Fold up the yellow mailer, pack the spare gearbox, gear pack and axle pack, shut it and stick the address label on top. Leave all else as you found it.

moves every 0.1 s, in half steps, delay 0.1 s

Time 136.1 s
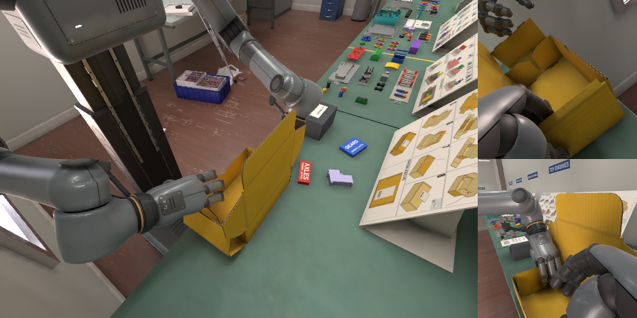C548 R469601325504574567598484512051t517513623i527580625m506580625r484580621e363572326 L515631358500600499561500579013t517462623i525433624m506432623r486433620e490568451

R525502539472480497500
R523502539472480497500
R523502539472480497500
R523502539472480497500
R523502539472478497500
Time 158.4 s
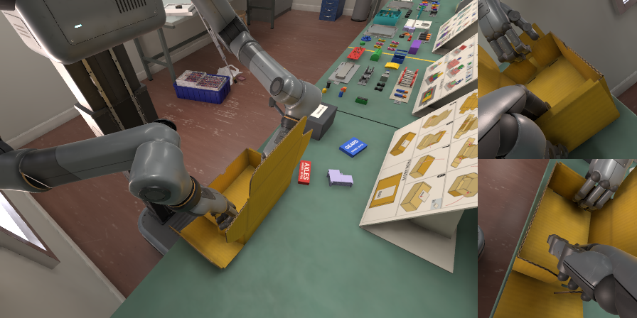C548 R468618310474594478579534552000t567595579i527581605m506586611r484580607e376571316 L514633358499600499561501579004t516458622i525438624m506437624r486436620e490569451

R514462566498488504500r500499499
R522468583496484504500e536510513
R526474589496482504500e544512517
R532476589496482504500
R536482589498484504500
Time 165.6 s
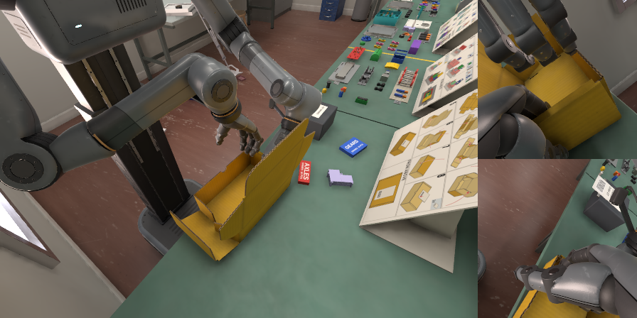C548 R487609353480594472566534567048t566535617i529603623m506597621r483593617e401572319 L514634359500600500561500579006t515459623i525438624m506435624r486435621e490569451

Rt478479497i500499501m500504501
Rt489491497
hold
R496492496502504498500t496508501i500496501m500495500r500495500 Lt502488496i500507498m500503499r500504499
R484472484508514490500t499515501i499491501m500490500r501490500 Lt504477489i499513495m500507497r500506498
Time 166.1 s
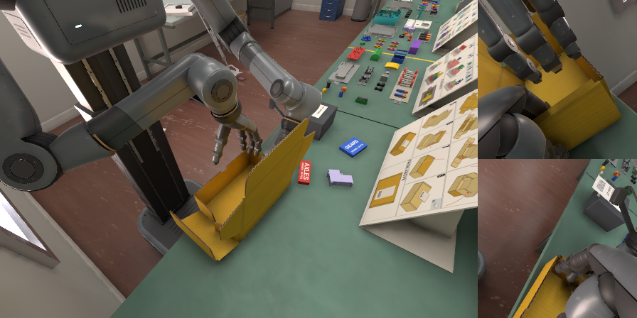C548 R487609353480594472566534567096t518488622i529606623m506607625r482607621e401572319 L514634358500600500561500579006t515459623i525438624m506435624r486435621e490569451

R473462467514522482500t500516501i499489501m500488500r501489500 Lt506469484i499518493m500509496r501507498
R465472449512528482500t500512500i499488500m500488500r501489500
R462486435508532486500t500512500i499489500m500488500r501488500
R462492429506532488500t500508500i499489500m500488500r501489500e416500508
R464494429506532488500t500506500i500499500m500500499r501494500 Li499518493
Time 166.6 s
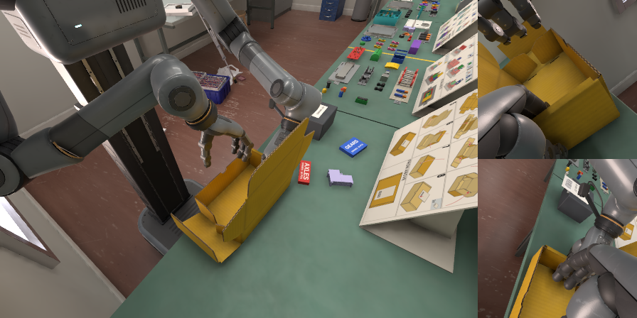C548 R480602343487598485583519553065t517508624i527589625m506590625r484590621e384573318 L514634358500600500562500579003t515457623i525438624m506437624r486436621e490569451

R464494431506532486500t500514499i500496500m500499500r500496500
R462494429506532486500t500501500m500496500r500497500
R460494429506532488500t500497500i500496500m500495500r500496500
R468494441506528490500i500497500m500495500
R483498470
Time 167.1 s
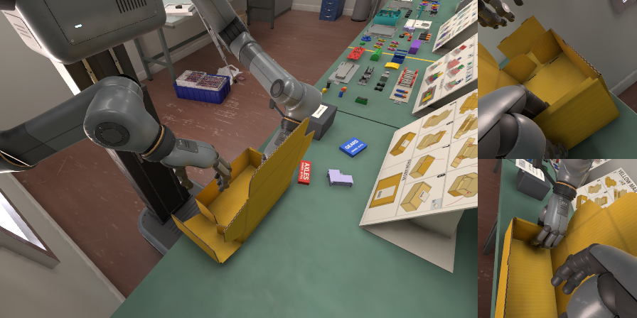C548 R470601323497600494596505526050t517516623i527582625m506583624r484581621e362570322 L514634358500600500561500579003t515457623i525438624m506437624r486436621e490569451

R496500492500504500500
R502500500
hold
hold
hold
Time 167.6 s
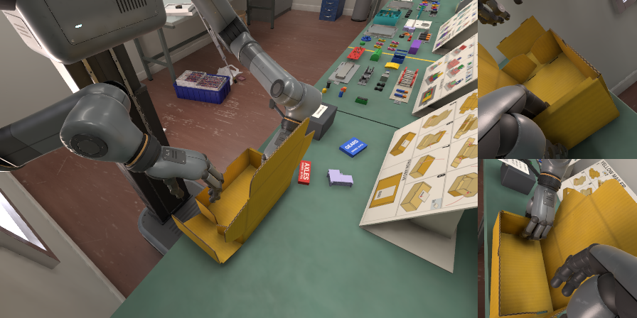C548 R468600319498600496598503519050t517513624i527580625m506580624r484580621e359570324 L515634358500600500561500579003t515457623i525438624m506437624r486436621e490569451

R500500502
L498498500
hold
hold
L500500500
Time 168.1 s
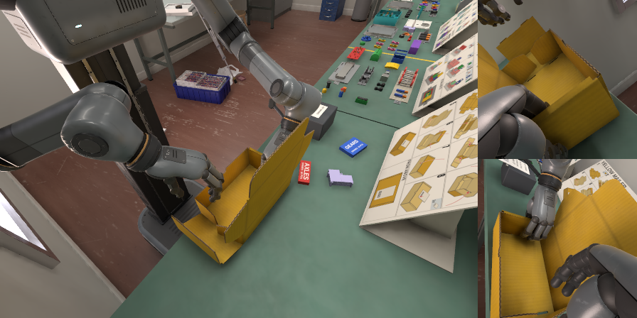C548 R468600320498600496598503519050t517513624i527580625m506580624r484580621e359570324 L514634359500600500561500579003t515457623i525438624m506437624r486436621e490569451

Re505512526
R500498500e514524554
Re520526565
Re522524565
Re526522565
